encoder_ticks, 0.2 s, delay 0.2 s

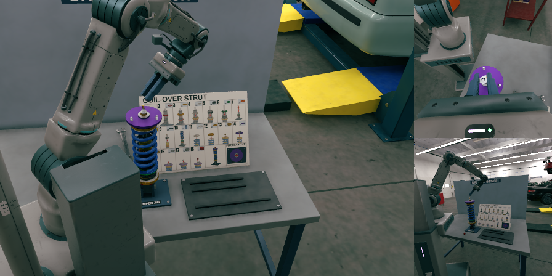R joints 84 25 16 99 11 97 23, 223 -322 429, 4 70 -71, 100 -5 0, 16. Torso joints 589. Base. Camera -647 177 1053, 60 -51 -62, -61 -79 6
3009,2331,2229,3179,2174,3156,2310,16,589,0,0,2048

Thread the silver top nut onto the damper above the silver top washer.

2996,2336,2235,3201,2173,3134,2304,10,589,0,0,2048
